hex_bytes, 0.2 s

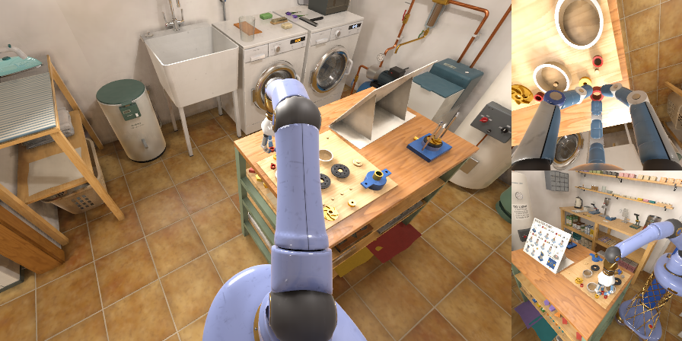R 64 671 707, -1 100 1, -96 -1 29, 16, tips 0 -16 147, 14 8 147, -14 8 146. Base. Head -29 49. Camera 754, 0 75 66, 100 0 0

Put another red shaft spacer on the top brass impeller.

7F464967E806806970FE3800800800800800800800800800800800800800800
